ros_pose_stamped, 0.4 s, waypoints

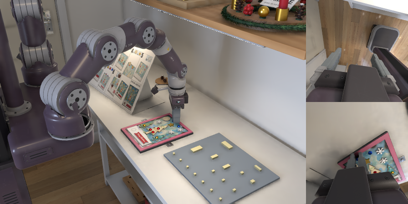R 522 -38 803, 0 1 -100, -42 -91 0, 12. L 110 448 901, 0 -1 -100, 0 -100 1, 94. Base. Camera -91 -960 1495, 42 77 -48, 87 -49 -3
right_pose: {position: {x: 0.5219, y: -0.0378, z: 0.8032}, orientation: {x: -0.977, y: 0.214, z: 0.002, w: 0.003}}
right_gripper: {position: 0.0121}
left_pose: {position: {x: 0.1097, y: 0.4481, z: 0.9012}, orientation: {x: 1.000, y: 0.000, z: 0.000, w: 0.005}}
left_gripper: {position: 0.0940}
base: {forward: 0.0000, left: 0.0000, turn_left: 0.000}

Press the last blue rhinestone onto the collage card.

right_pose: {position: {x: 0.5216, y: -0.0371, z: 0.8078}, orientation: {x: -0.977, y: 0.214, z: 0.002, w: 0.003}}
right_gripper: {position: 0.0260}
left_pose: {position: {x: 0.1097, y: 0.4480, z: 0.9012}, orientation: {x: 1.000, y: 0.000, z: 0.000, w: 0.005}}
